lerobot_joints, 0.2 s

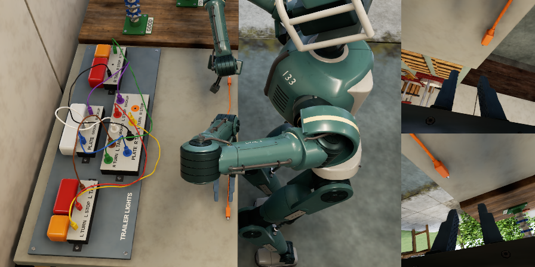R joints 102 31 -127 134 86 -106 21, 276 -267 98, -1 -72 -70, 99 -11 10, 30. L joints 107 22 -133 133 91 -98 19, 271 254 95, -1 73 -69, -100 -5 -4, 30. Torso joints 375. Base. Camera 314 802 1214, 2 -56 -83, -100 -5 0
{"right_j1.pos": 101.6, "right_j2.pos": 30.9, "right_j3.pos": -126.9, "right_j4.pos": 134.0, "right_j5.pos": 85.8, "right_j6.pos": -105.6, "right_j7.pos": 21.4, "right_grip.pos": 27, "left_j1.pos": 106.8, "left_j2.pos": 22.2, "left_j3.pos": -132.9, "left_j4.pos": 133.2, "left_j5.pos": 90.5, "left_j6.pos": -97.7, "left_j7.pos": 19.5, "left_grip.pos": 27, "t1.pos": 374.9, "forward.pos": 0.0, "left.pos": 0.0, "turn_left.pos": 0.0}

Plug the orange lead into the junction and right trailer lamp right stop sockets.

{"right_j1.pos": 95.7, "right_j2.pos": 23.2, "right_j3.pos": -131.2, "right_j4.pos": 131.4, "right_j5.pos": 85.3, "right_j6.pos": -105.0, "right_j7.pos": 23.8, "right_grip.pos": 27, "left_j1.pos": 100.3, "left_j2.pos": 16.8, "left_j3.pos": -136.5, "left_j4.pos": 130.7, "left_j5.pos": 88.6, "left_j6.pos": -98.5, "left_j7.pos": 22.8, "left_grip.pos": 27, "t1.pos": 375.4, "forward.pos": 0.0, "left.pos": 0.0, "turn_left.pos": 0.0}
